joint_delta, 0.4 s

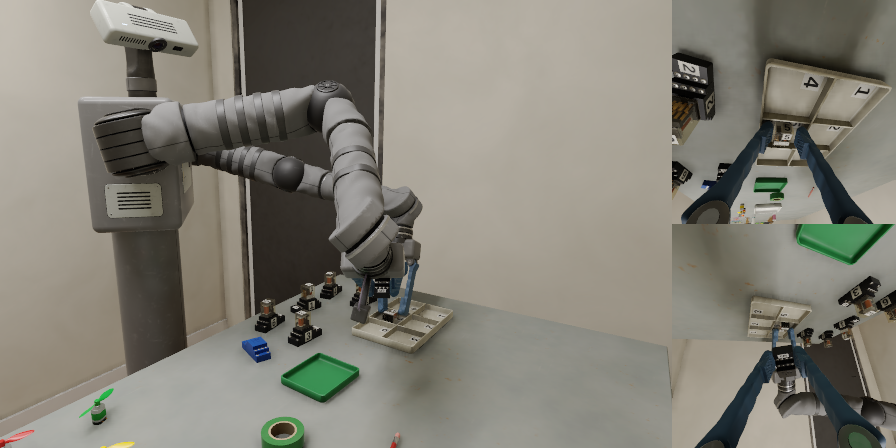R joints 103 -1 122 105 48 137 139, 481 -363 148, 36 71 -60, -92 39 -7, 29. L joints 72 -16 -83 29 122 -88 110, 567 -200 29, -20 -38 -90, 70 -70 14, 34. Camera 222 -1122 444, 21 95 -21, 98 -22 0

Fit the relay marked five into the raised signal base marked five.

R500500500500500500500472 L499499500498500500498466
